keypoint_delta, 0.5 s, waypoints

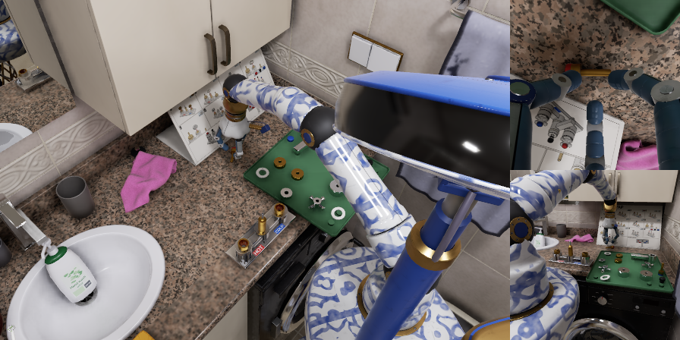R -53 1015 923, -6 100 5, -65 0 -76, 31, tips 0 -23 146, 20 11 146, -20 11 146. Base. Camera 1071, 1 77 64, 100 -1 0

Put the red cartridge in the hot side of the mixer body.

R493541506511501484517501491i501500500m500500500
